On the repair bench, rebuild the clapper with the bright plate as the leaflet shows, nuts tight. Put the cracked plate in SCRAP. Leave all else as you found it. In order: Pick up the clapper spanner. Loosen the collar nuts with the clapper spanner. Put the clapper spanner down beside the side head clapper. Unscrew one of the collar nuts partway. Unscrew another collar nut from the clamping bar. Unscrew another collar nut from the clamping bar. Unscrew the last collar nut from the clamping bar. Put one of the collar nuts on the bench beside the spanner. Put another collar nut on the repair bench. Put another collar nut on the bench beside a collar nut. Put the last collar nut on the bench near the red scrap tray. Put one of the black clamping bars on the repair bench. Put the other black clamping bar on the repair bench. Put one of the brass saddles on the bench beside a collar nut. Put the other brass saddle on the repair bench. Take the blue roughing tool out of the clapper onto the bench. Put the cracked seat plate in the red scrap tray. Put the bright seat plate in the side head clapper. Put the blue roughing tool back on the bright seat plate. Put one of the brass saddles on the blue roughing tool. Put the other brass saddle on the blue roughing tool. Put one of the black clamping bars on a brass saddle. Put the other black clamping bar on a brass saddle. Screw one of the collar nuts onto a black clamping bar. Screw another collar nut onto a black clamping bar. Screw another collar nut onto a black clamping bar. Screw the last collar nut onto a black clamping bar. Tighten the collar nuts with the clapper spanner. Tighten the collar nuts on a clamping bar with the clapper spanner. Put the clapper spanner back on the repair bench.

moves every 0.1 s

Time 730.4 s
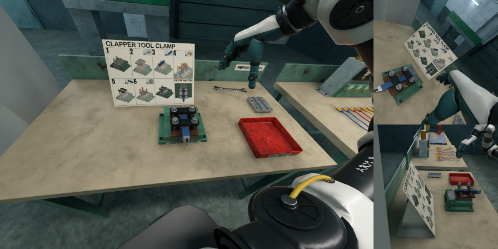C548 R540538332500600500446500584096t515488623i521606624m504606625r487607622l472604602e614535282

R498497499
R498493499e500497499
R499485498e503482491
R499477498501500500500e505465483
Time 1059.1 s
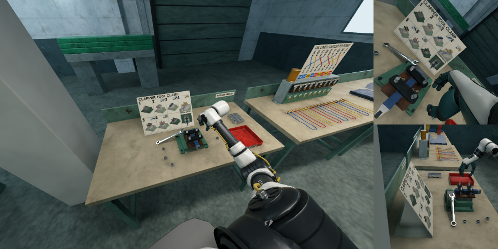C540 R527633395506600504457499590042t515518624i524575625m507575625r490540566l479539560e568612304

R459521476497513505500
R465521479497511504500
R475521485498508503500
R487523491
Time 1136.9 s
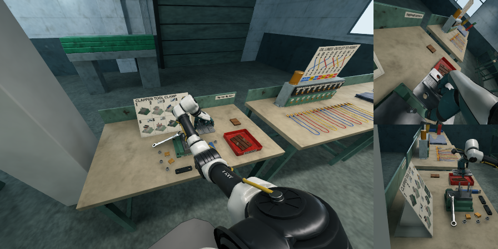C540 R525632398497600497590504543058t514507625i521542563m502618625r485615619l480538555e524608314

B499536486
B499526490
B499517494
hold
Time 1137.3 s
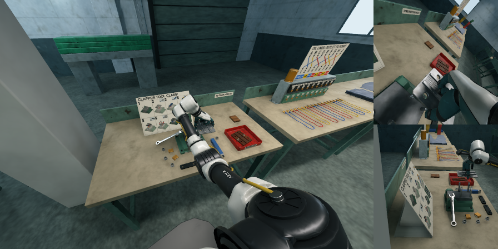C540 R525632398497600497590504543058t514507625i521542563m502618625r485615619l480538555e524608314

hold
hold
hold
hold
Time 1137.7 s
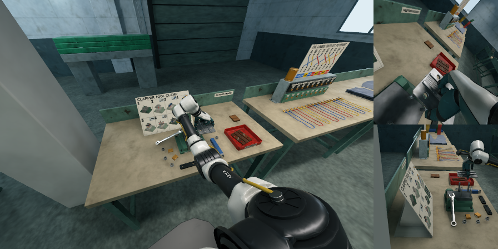C540 R524633397496600497590505543058t514507625i521542563m502618625r485615619l480538555e522608313

hold
hold
hold
hold
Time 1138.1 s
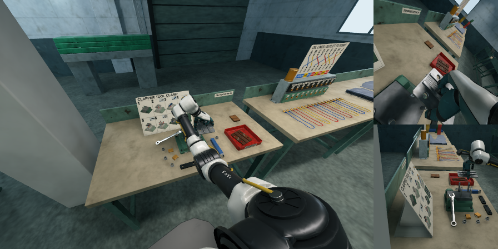C540 R524632397497600497590504543058t514507625i521542563m502618625r485615619l480538555e523608313

hold
hold
R492496497500499499500
R483498497501498499500
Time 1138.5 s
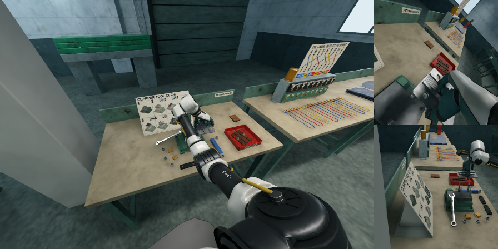C540 R523632397497600497590504543058t514507625i521542563m502618625r485615618l480538555e522608313

R469501496501497499500
R463503496501496499500
R463506496501496499500
R472507497502497500500
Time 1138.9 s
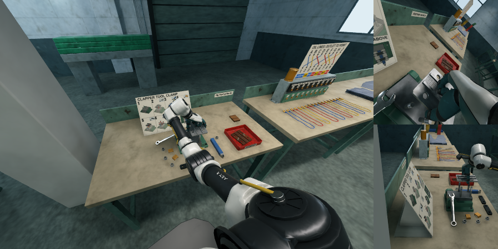C540 R511635396497600498588503548058t514507625i521542563m502618625r485615619l480538555e514607311

R485506498501498500500
R494505498
hold
R500498498
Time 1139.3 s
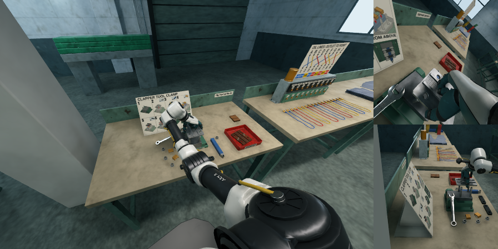C540 R507639396497600499587503549058t514507625i521542563m502618625r485615619l480538555e512608309

hold
hold
R499496498
R500498498501500501500
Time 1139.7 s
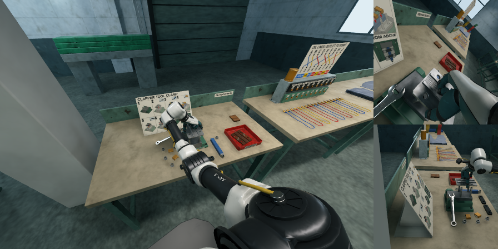C540 R507639396497600499587503549058t514507625i521542563m502618625r485615619l480538555e511608309

R500501498
R501503497501500502500
R500503497500499501500
R500503498
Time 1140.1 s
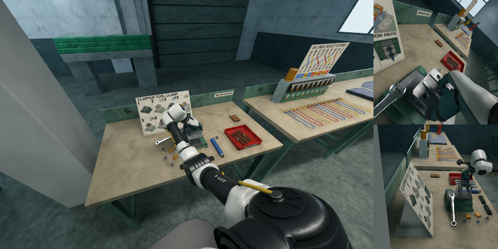C540 R507642396494600500587505549058t514507625i521542563m502618625r484615619l480538555e513610308

R499502499
R499502498
R500501498
R500499498
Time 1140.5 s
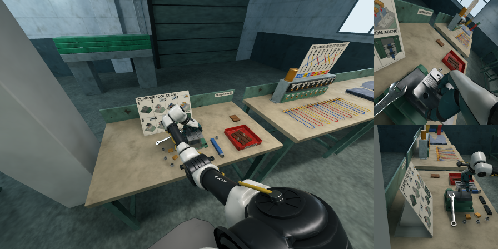C540 R507645396494600499587505550058t514507625i521542563m501618625r484615619l480538555e513610308

R500497498
hold
hold
R500496499
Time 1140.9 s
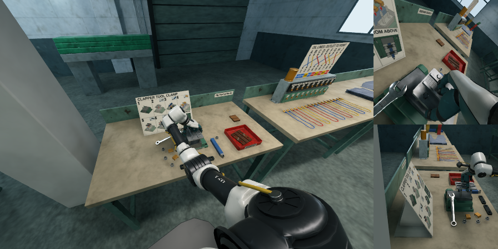C540 R507645396494600499587505550058t514507625i521542563m501618625r484615619l480538555e513610308

R500499499
R500503498
R500507498
R499511498
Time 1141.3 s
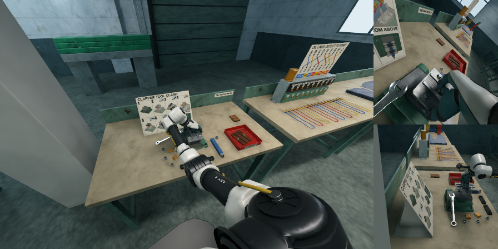C540 R507648396494600500587505550058t514507625i521542563m502618625r484615619l480538555e513611307

R500513498
R500515498
R500515498
R500512498
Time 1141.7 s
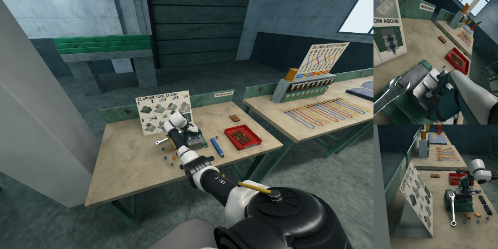C540 R507656396494600499587505550059t514507625i521542563m501618625r484615619l480538555e513612306

R500508498
R500504499
R500501499
R499498499
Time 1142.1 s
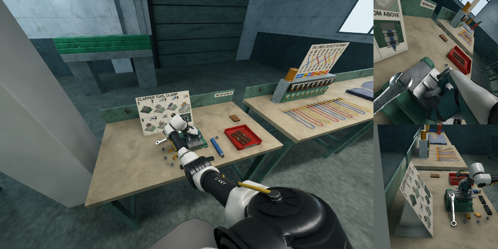C540 R507660396494600499586505550058t514507625i521542563m501618625r484615619l480538555e513612306

hold
R500495498
hold
hold
Rt504490500m500515493r498515491
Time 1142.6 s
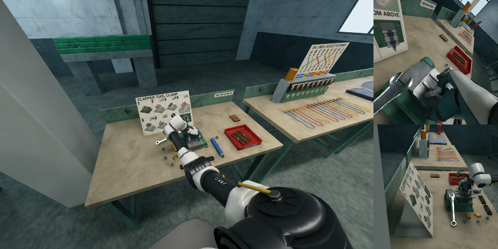C540 R507660396494600499587505550059t514507625i521542563m501619625r484616618l480538555e513612306

Rt507484499m500518491r497517490
Rt510484498m500518490r496516490
R500502497t503488497m501512492r498511492
Rt497500499m502503498r501504497
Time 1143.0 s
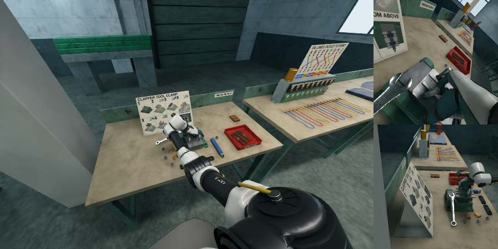C540 R507659397495600500587505550084t522491624i521542563m502638614r481634607l480538555e513612307

Rt494504500m502499501r503501500
Rm501497503r503498502
Rt497502501m501498502
hold
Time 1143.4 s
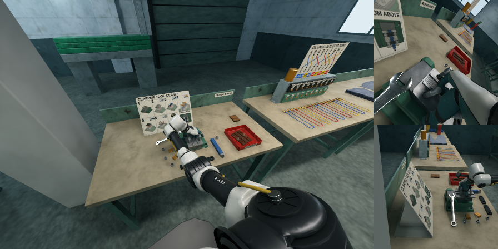C540 R507660396495600499587505550080t515494625i521542563m504637616r484634608l480538555e513612307

hold
Rt500501500
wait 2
R499494499
R499488499
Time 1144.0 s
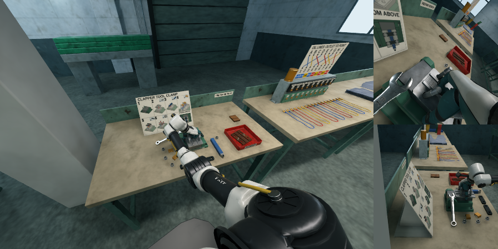C540 R507660396495600499587505550079t515495625i521542563m504637616r484634608l480538555e513612307

R499477499
R500467498
R500457498
R500455498
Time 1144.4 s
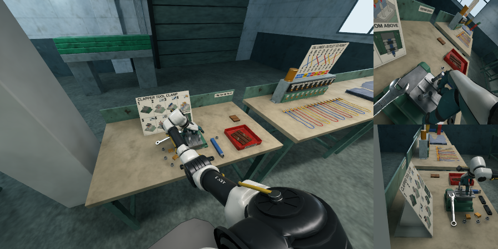C540 R507649396495600500587505550079t515495625i521542563m504637616r484634608l480538555e513611308

R500461498
R500472499
R499484499
hold
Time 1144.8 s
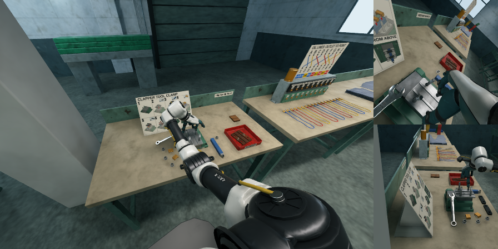C540 R507637396495600500587505550079t515495625i521542563m504637616r484634608l480538555e512608310

R499498498500500501500
hold
hold
hold
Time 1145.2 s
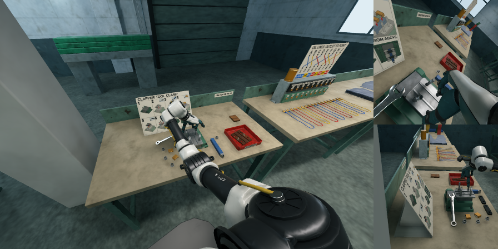C540 R507637396494600500587506550079t515495625i521542563m504637616r484634608l480538555e512608310

Rt500492498i499496526m502471509r502449513l500501504
Ri500513553m502472509r505412489
Ri503550559m502480506r506418454l499501504
Ri503566533m501493501r502459450
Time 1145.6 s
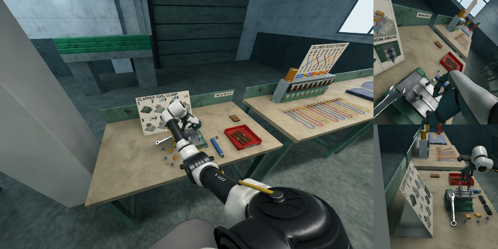C540 R507637396494600499587506550074t515489623i521544606m506611625r489560610l480539558e512608310

Ri502546507r501492473
Ri501521496
Rm500499500r500500498
Ri500504499r500500498
